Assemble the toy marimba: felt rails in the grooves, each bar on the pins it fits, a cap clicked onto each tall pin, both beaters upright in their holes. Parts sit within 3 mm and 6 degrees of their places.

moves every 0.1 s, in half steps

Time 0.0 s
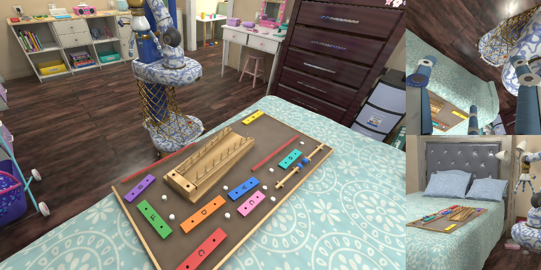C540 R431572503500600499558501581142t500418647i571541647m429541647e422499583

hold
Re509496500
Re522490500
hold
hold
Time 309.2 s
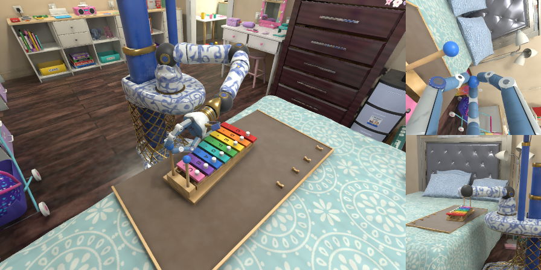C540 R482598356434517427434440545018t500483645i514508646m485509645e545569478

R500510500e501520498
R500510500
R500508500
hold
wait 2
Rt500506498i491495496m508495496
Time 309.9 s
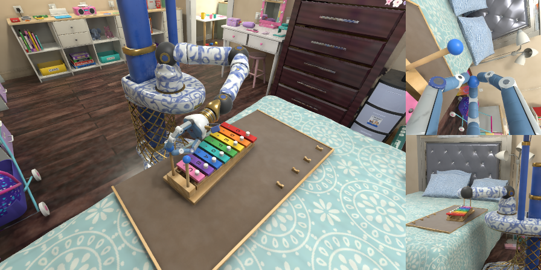C540 R482600356434518427434440545018t500484645i514508646m485509645e546572478

Rt500501500i498499500m502499500
Rt500499500i501500500m499500500
Rt500499500i501501500m499501500
Rt500498499i501501499m498501499
Rt500498499i502501499
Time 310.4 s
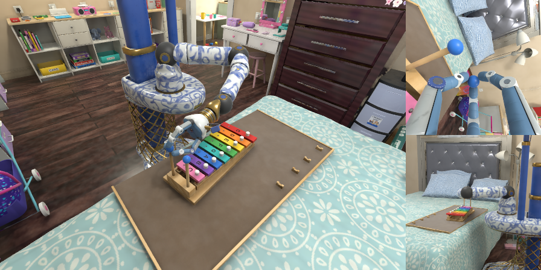C540 R482600356434518427434440545022t500481646i517509646m483510646e546572478

Rt500494500i506503500m495503500
hold
Rt500495501m496502501
hold
Ri501501500
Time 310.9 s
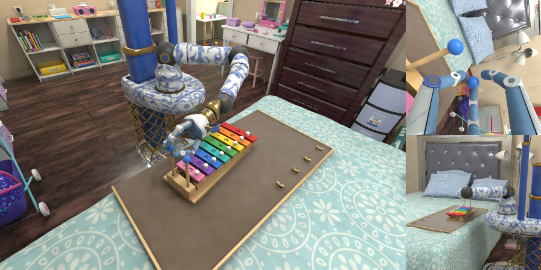C540 R482600356434518427434440545034t500475646i522512646m478513646e546572478

hold
hold
hold
R503498503
R509498510
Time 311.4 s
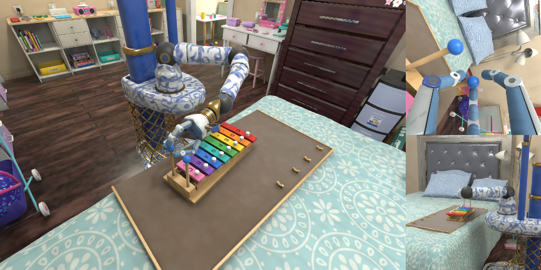C540 R482600356434518427434440545035t500474646i523513646m478513646e546572478

R518496520
R526492532
R530486533
R524478520
R526474510
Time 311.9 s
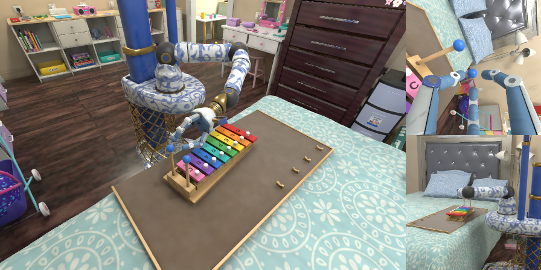C540 R488598362435518426434440544035t500474646i523513646m478513646e546569486

R542478508
R554484510
R548492508
R534498507
R518500503
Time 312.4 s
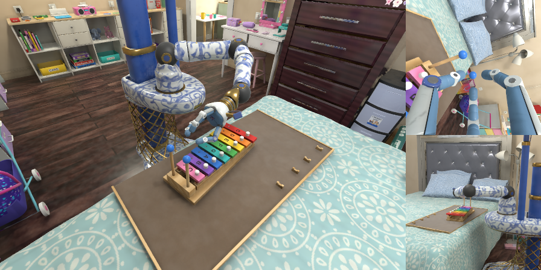C540 R500594365435518426434440545035t500474646i523513646m478513646e546567490

hold
hold
hold
R506484507
R513468516
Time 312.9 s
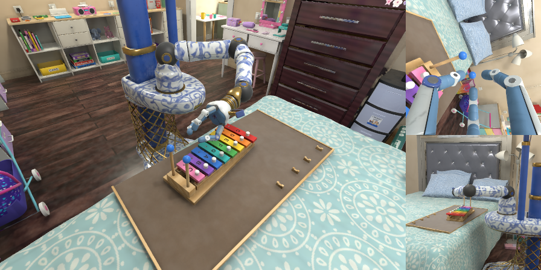C540 R501592366435518426434440545035t500474646i523513646m478513646e546567491

R522446528
R528430534
R531420538
R531422536e484450535
R526438527e485460527
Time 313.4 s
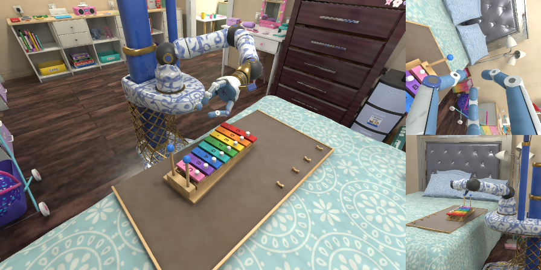C540 R508575374435518426433440544035t500474646i523513646m478513646e543555501

R516456519
R509476510
R503492503
hold
hold
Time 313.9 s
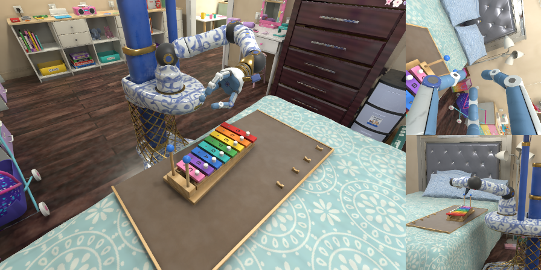C540 R510569376434518427434440545035t500474646i523513646m478513646e542551503

hold
hold
hold
hold
hold
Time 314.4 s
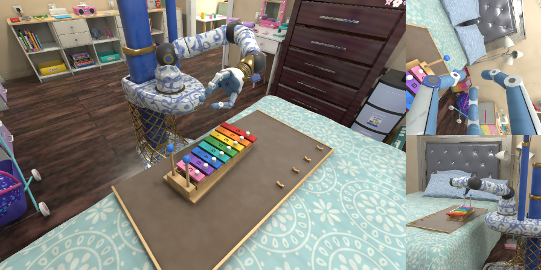C540 R510569376434517427434440545035t500474646i523513646m478513646e542551503

hold
hold
hold
hold
hold
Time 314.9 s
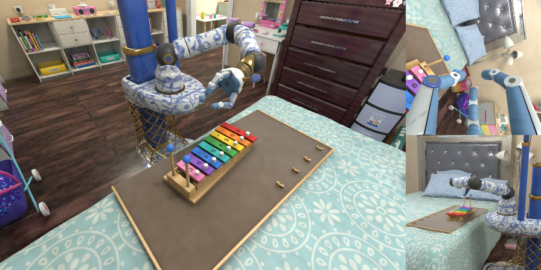C540 R510569376434517427434440545035t500474646i523513646m478513646e542551503

done
